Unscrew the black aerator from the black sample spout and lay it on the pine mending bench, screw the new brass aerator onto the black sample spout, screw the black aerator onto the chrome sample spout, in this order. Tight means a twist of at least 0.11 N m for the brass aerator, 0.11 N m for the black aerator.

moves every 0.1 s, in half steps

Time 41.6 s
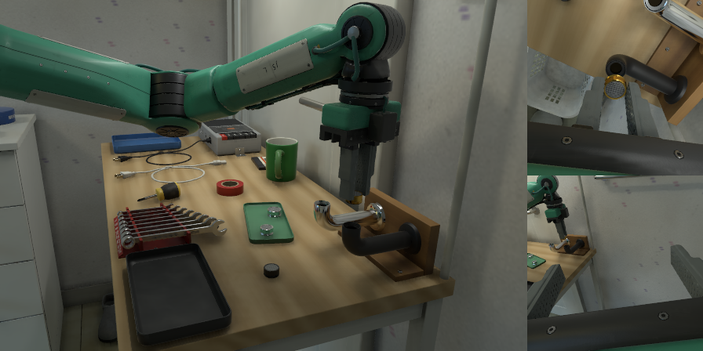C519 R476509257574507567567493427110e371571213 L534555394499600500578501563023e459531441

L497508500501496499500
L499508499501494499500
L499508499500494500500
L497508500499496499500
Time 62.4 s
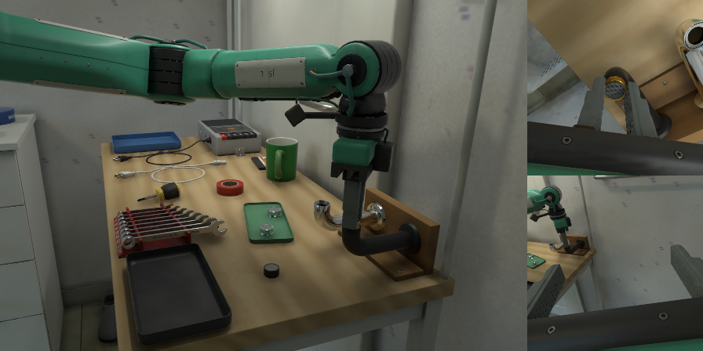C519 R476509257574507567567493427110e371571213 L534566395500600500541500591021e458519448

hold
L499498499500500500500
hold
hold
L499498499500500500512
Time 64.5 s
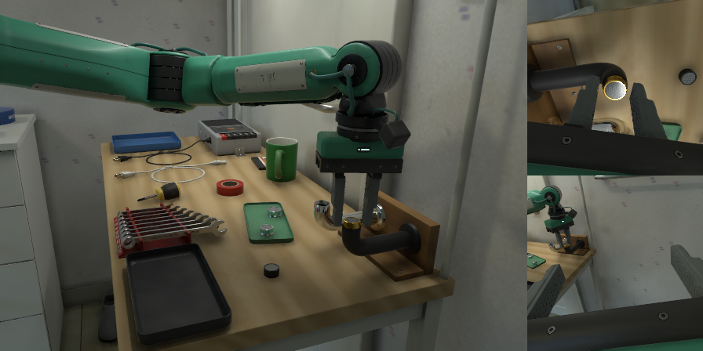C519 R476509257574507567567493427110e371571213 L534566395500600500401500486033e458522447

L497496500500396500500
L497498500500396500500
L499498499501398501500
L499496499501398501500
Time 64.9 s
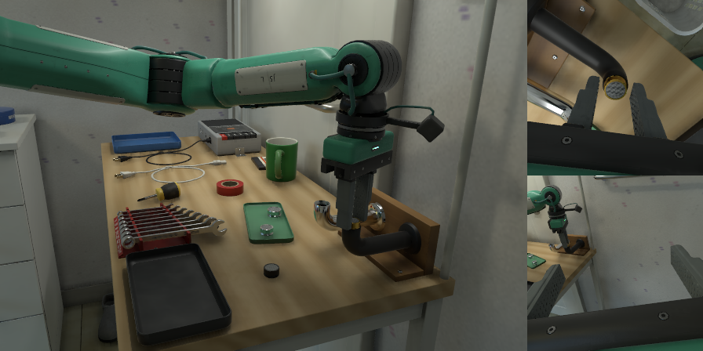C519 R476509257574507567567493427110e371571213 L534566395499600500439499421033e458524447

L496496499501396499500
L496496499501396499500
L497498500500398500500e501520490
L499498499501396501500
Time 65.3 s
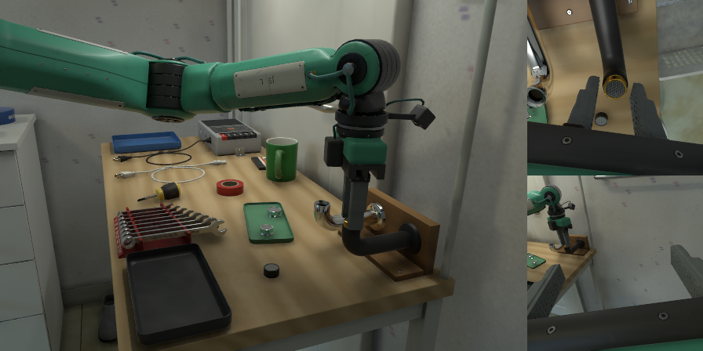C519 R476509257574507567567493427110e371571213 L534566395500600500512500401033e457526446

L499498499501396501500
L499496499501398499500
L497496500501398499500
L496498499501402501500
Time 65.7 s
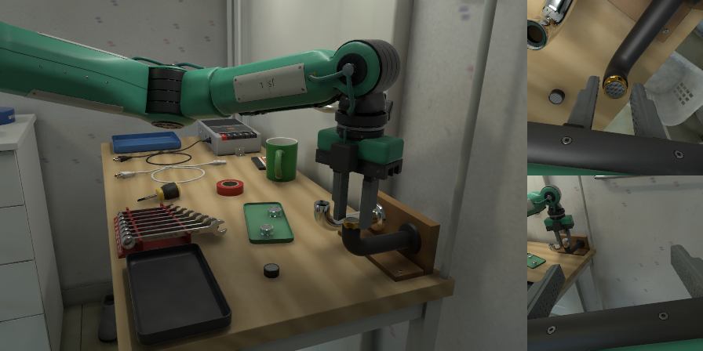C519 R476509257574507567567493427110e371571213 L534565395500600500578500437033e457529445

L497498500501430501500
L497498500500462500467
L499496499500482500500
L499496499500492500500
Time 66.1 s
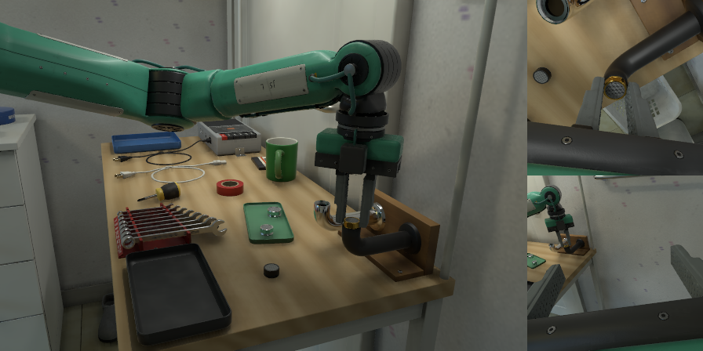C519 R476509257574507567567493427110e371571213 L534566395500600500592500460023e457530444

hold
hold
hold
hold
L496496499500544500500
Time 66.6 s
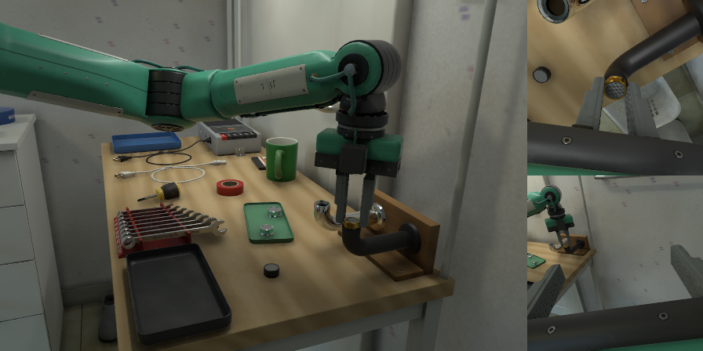C519 R476509257574507567567493427110e371571213 L534566395500600500592500461022e457530444

L496496499499588499500
L496496499499604499500
L496496499500606500500
L496496499499606499500
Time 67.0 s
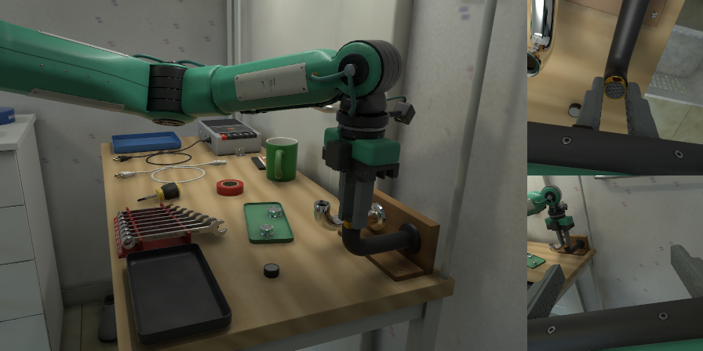C519 R476509257574507567567493427110e371571213 L534566395500600500535500406022e458528445

L496496499499606499500
L496496499499606499500
L496496499497606500500
L497498500499606501500
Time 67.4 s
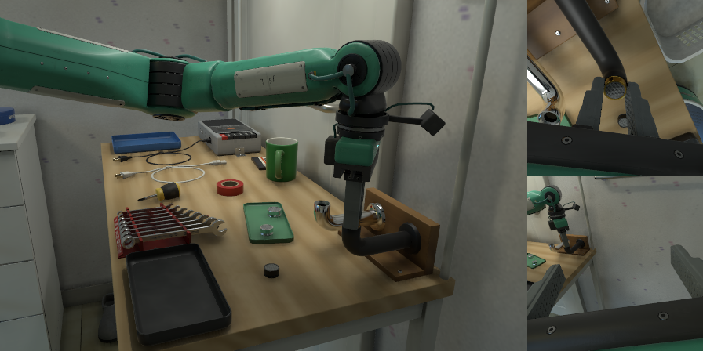C519 R476509257574507567567493427110e371571213 L534566395500600500458500409022e458525446

L497498500499606501500
L497498500499606499500
L497498500499606499500
L497498500499606501500
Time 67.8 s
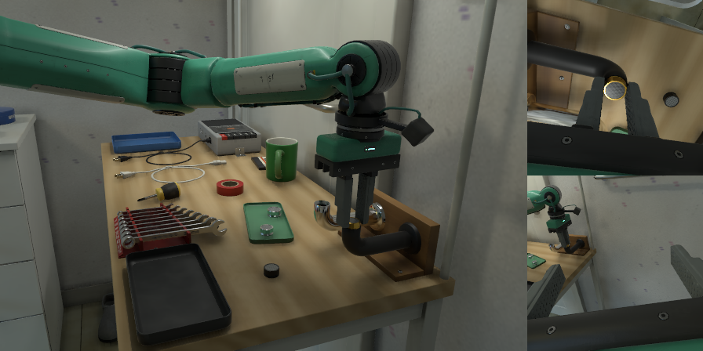C519 R476509257574507567567493427110e371571213 L534566395501600500410500457022e458524447

L497498500500604500500
L497498500500604500500
L497498500500606500500
L497498500500606500500
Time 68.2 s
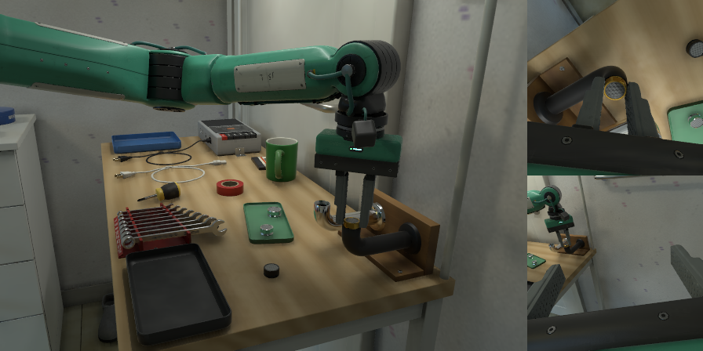C519 R476509257574507567567493427110e371571213 L534566395500600500406500534022e458522448

L497498500500606500500
L497498500500606500500
L497498500500604500500
L497498500499594501500
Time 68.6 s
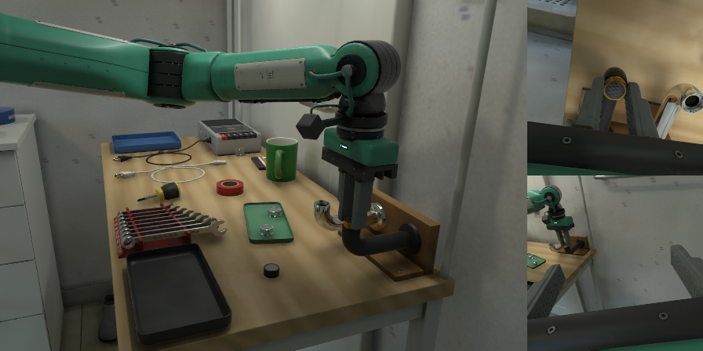C519 R476509257574507567567493427110e371571213 L534566395500600500466500594022e458521448

L497498500500580500500
L499498499499562499500
L499498499499544499500
L499496499500528500500
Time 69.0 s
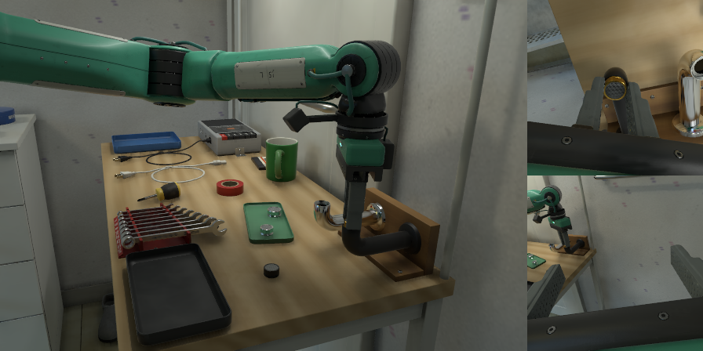C519 R476509257574507567567493427110e371571213 L534566395500600500504500600022e458520448

L499496499500518500500
L499496499499510499500
hold
hold
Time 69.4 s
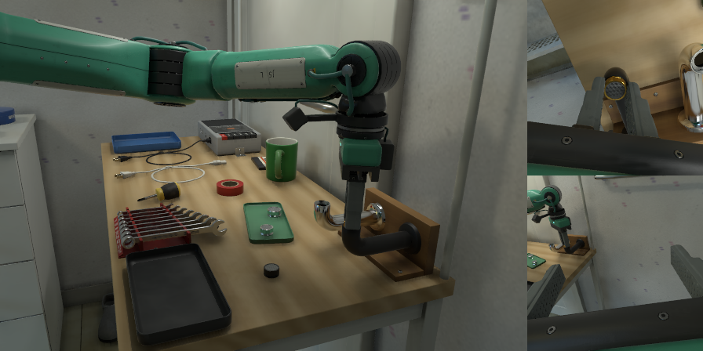C519 R476509257574507567567493427110e371571213 L534566395500600500512500599022e458520448

L497496500500502500522
hold
hold
L499498499
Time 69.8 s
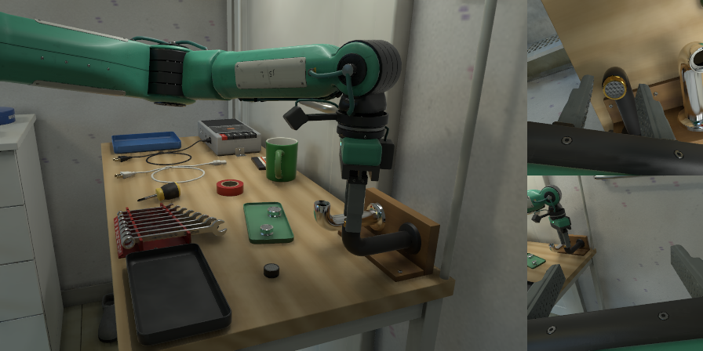C519 R476509257574507567567493427110e371571213 L534566395500600500513500599044e458520448

L496496499500496500500
L490486499500476500500
L483474498500454500500
L476470499500428500500
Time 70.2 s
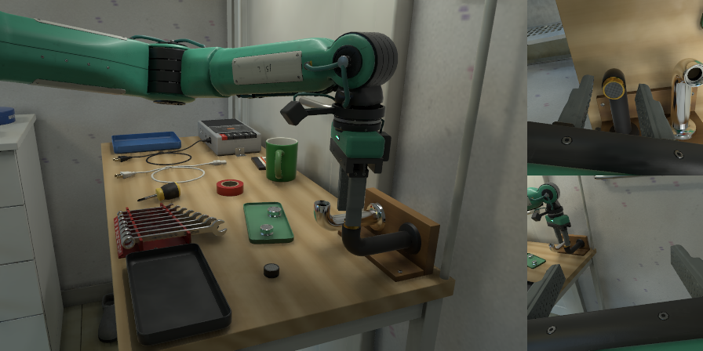C519 R476509257574507567567493427110e371571213 L532562395500600500489500599044e457519449

L473474500500410500500
L470484500500402500500
L467490500501400501500
L466494498501400501500
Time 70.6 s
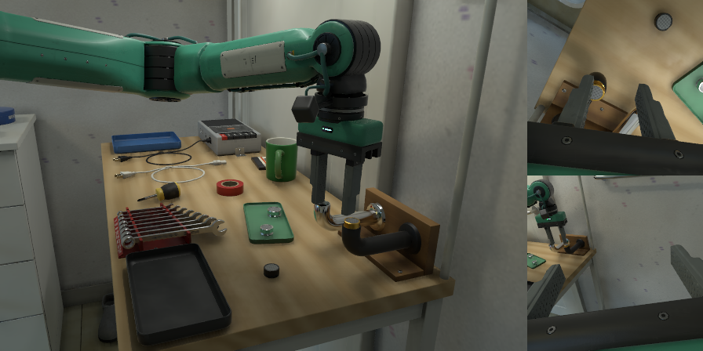C519 R476509257574507567567493427110e371571213 L525560395500600500425500566044e454518452

L467496500500400500500
L469498501500398500500
L467498500501398501500
L469498498501400501500
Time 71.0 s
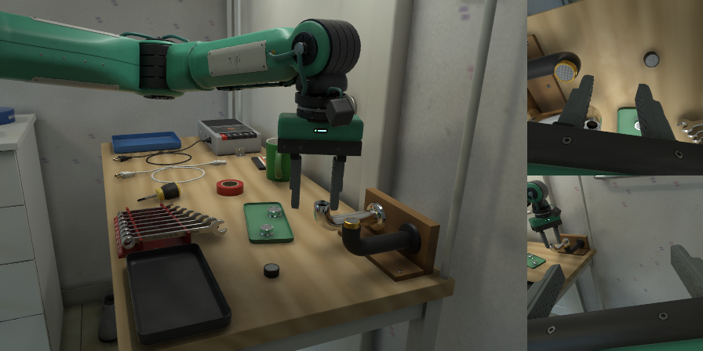C519 R476509257574507567567493427110e371571213 L520560395500600500400500506044e451518456

L470498500500400500500
L470498500500400500500
L470498500501400501500
L472502498501400501500
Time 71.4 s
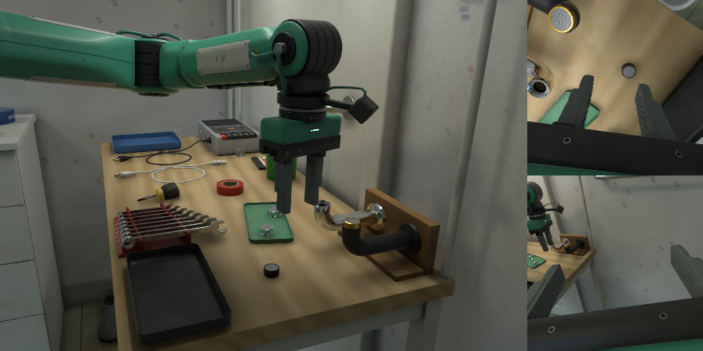C519 R476509257574507567567493427110e371571213 L513560395500600500429500429044e448517459

L474506498501400499500
L476510499501400499500
L479512499500398500500
L482516499500398503500
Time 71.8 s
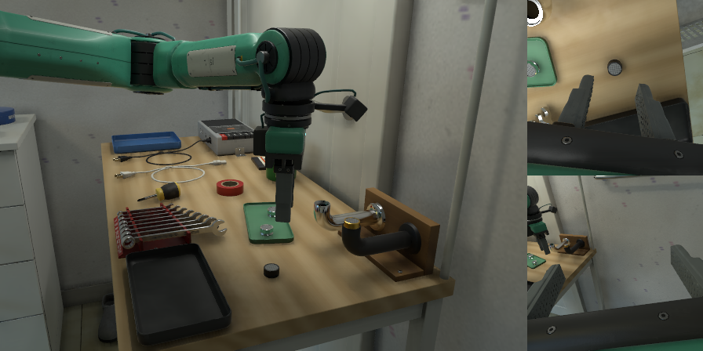C519 R476509257574507567567493427110e371571213 L509563395500600500497500400044e445517462

L484518499501400501500
L487520499501400501500
L489522500500400500500
L489526500501400499500
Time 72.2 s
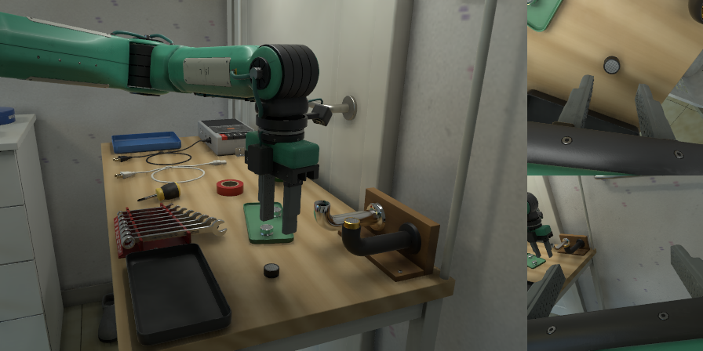C519 R476509257574507567567493427110e371571213 L507568395500600500566500425044e443517463

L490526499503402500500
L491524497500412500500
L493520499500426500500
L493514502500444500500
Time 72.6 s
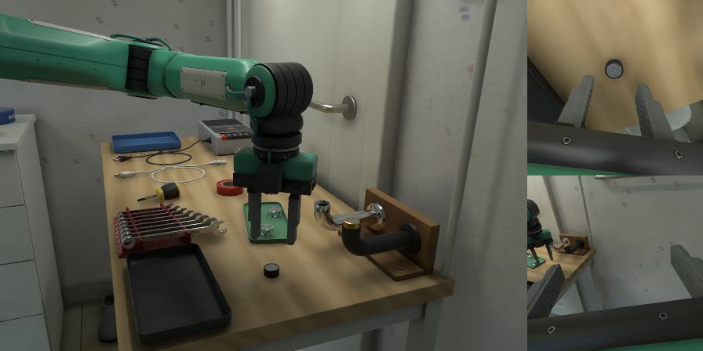C519 R476509257574507567567493427110e371571213 L505574395500600500597500477044e442519463

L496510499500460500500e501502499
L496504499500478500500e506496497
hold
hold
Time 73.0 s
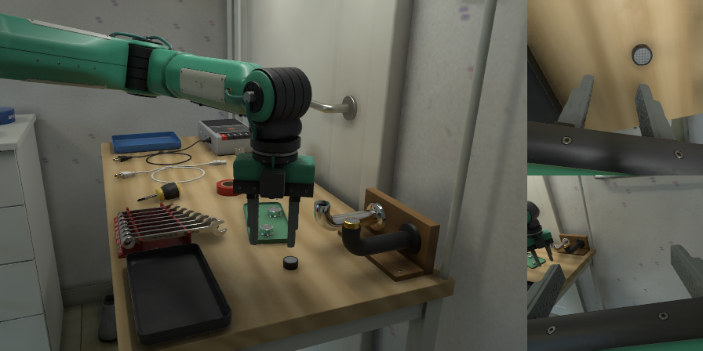C519 R476509257574507567567493427110e371572213 L505575395500600500600500491044e442518464

hold
hold
L506502505500522500491
L515508514500546500500
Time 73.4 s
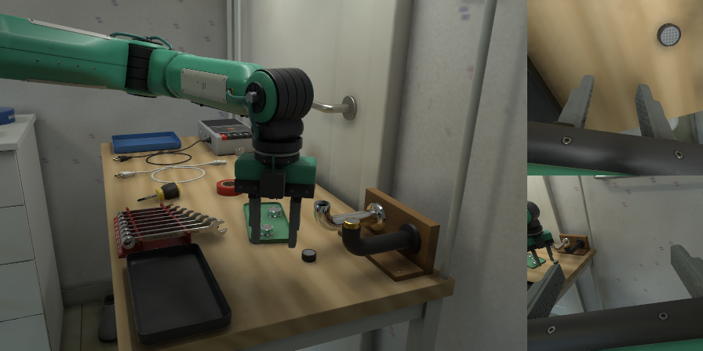C519 R476509257574507567567493427110e371572213 L506575396500600500598500479035e442518464

L523512519500568500500
L529516524499584499500
L532518524499590499500
L529518524500588497500
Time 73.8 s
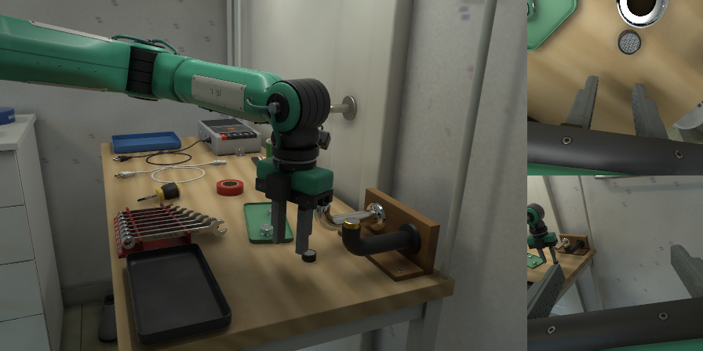C519 R476509257574507567567493427110e371572213 L513580401499600500568500427035e443519463

L522522518500576497500
L510526510501560499497
L503524503500542500497
L499518501500526500500
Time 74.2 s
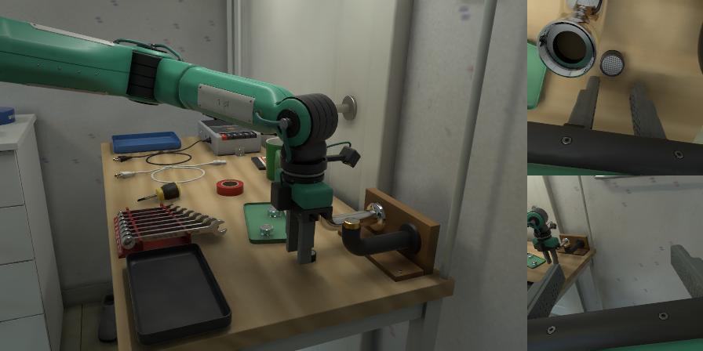C519 R476509257574507567567493427110e371572213 L516585403499600500534500406032e444521462

L497508500
L496502499500504497500
hold
L499496499500500500500
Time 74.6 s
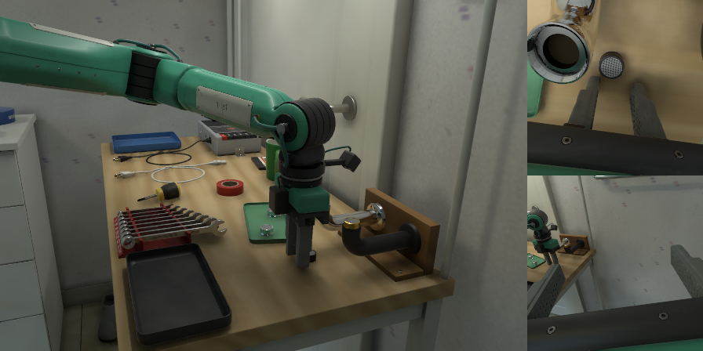C519 R476509257574507567567493427110e371572213 L515586403500600500530500405032e443521462

hold
hold
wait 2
L497498506500504500500
L499498510500506500500
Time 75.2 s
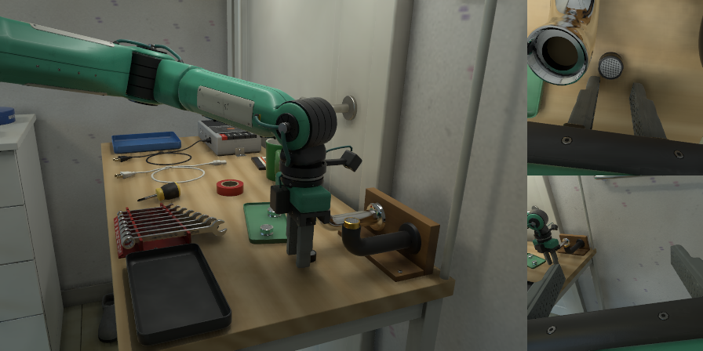C519 R476509257574507567567493427110e371572213 L516586403500600500530500405032e444521462

L502498510500508500500
L503496508500508500500
L504496507500506500500
L506498508501504499500
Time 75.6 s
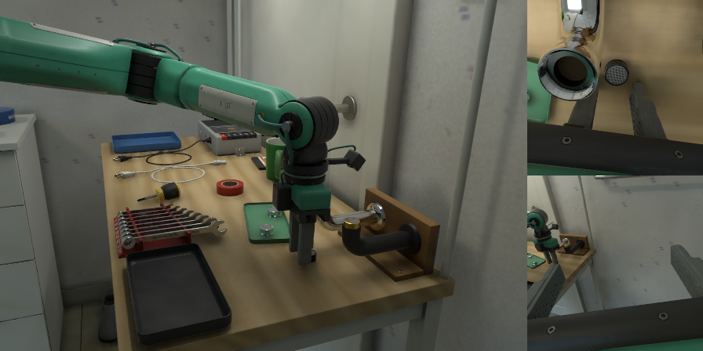C519 R476509257574507567567493427110e371572213 L517586406499600500524500403032e443521462

L509498505
L509498503
L507496501
L507496501
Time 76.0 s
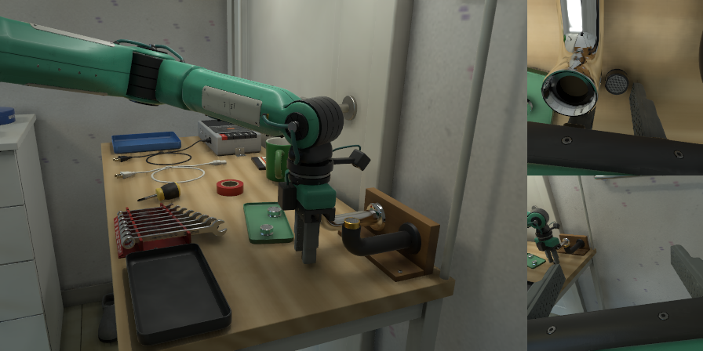C519 R476509257574507567567493427110e371572213 L519586407500600500523500403032e444521461

L507498501
hold
hold
hold
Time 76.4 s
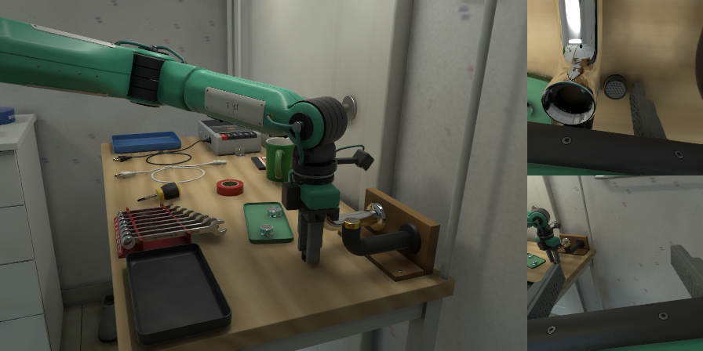C519 R476509257574507567567493427110e371572213 L520586407500600500523500403032e445522461

L497496500500500500468
hold
hold
hold
L497488500
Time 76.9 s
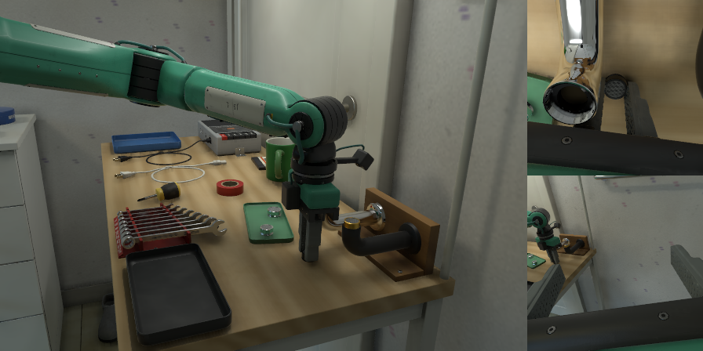C519 R476509257574507567567493427110e371572213 L520586407500600500523500403021e445522461

L497466500500496500500
L500440500500492500500
L500416503500488500500
L500402503500484500500
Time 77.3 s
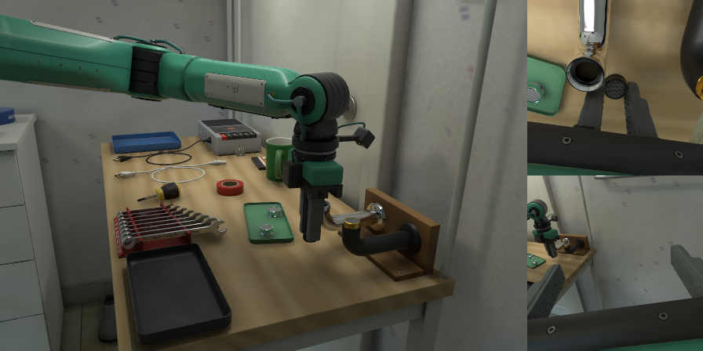C519 R476509257574507567567493427110e371572213 L520575407500600500529500404021e445519462

L500396503500480500500
L500410503500466500500
L502442504500438500500
L503472508501412501500
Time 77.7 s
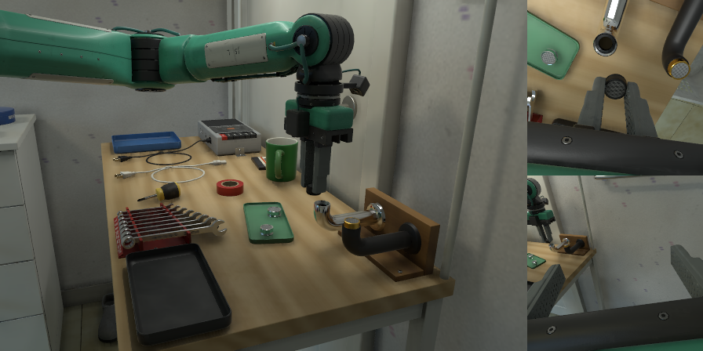C519 R476509257574507567567493427110e371572213 L521558408500600500548499412021e445515462

L505486513501402501500
L508490515501402501500
L509492517501402501500
L508496515501402499500
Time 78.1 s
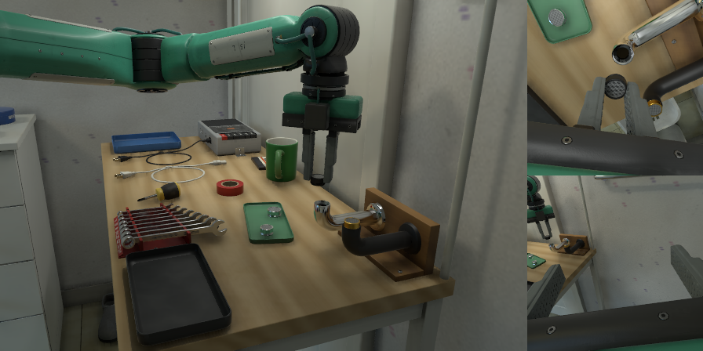C519 R476509257574507567567493427110e371572213 L523555411499600500594500466021e446516461

L506498514501402499500
L505498513500406500500
L505496510501418501500
L504496507501432501500
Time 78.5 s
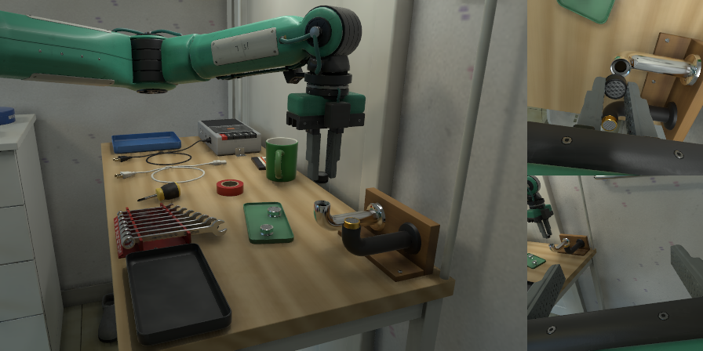C519 R476509257574507567567493427110e371572213 L524555414500600500593500536021e446516461

L503496506500448500500
L499498504501466499500e500496500
hold
L497496500500496500500
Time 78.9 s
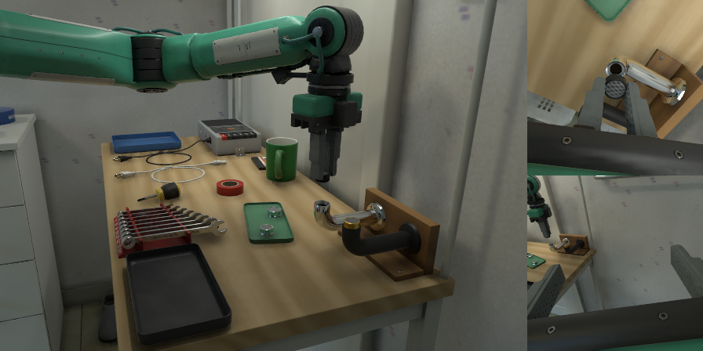C519 R476509257574507567567493427110e371571213 L525555416500600500576500565021e446515461

hold
hold
L499500499
L499502499
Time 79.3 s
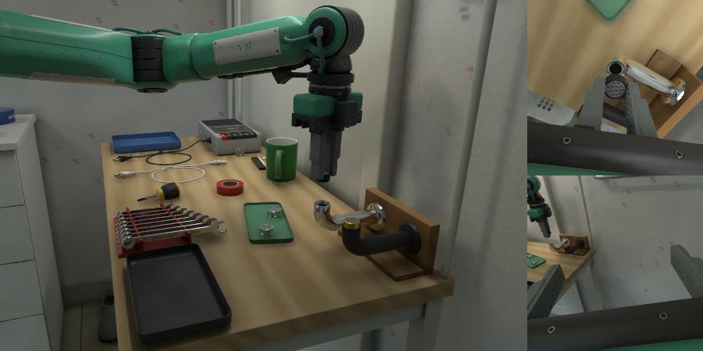C519 R476509257574507567567493427110e371571213 L525555416500600500576500565021e446515461

L499506499500498500500
L499508499500496500500
L499510499500494500500
L499508499
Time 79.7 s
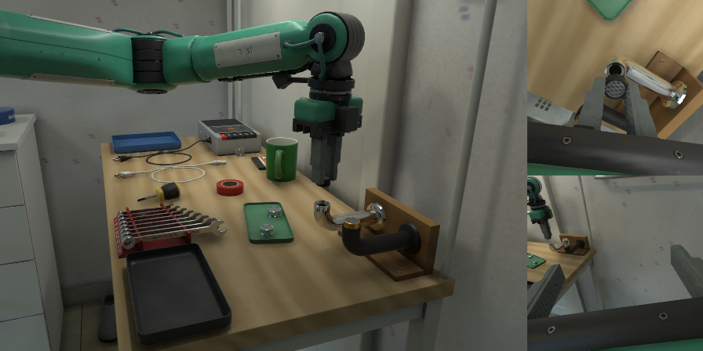C519 R476509257574507567567493427110e371571213 L526557416499600500574500567021e446516461

L497508497500496497500
L497508497
L497508500500498500500
L497510500
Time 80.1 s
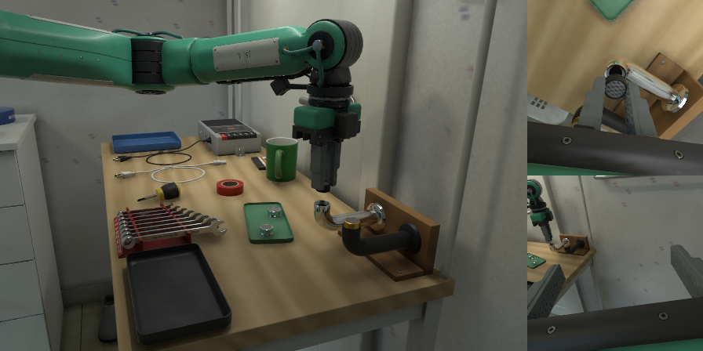C519 R476509257574507567567493427110e371571213 L526559415500600500572500569021e445516461

L499510499
L499508499
L496508499
L496508499
